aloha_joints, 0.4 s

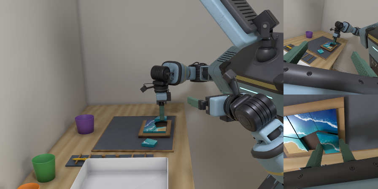R joints -1 78 40 128 -94 100 53, 345 -454 62, 0 0 -100, -38 -93 0, 41. L joints 71 32 -9 122 -67 71 -27, 432 111 299, 0 -100 -7, -100 0 -2, 110. Torso joints 337. Base. Camera 930 927 567, -32 -91 -25, -94 35 -5
[1.241, 0.566, -0.151, 2.122, -1.166, 1.234, -0.472, 1.00, -0.024, 1.368, 0.692, 2.233, -1.645, 1.752, 0.920, 0.37, 0.337, 0.000, 0.000, 0.000]

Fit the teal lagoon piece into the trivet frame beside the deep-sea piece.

[1.241, 0.566, -0.151, 2.123, -1.166, 1.234, -0.472, 1.00, -0.031, 1.371, 0.675, 2.226, -1.650, 1.737, 0.917, 0.34, 0.337, 0.000, 0.000, 0.000]
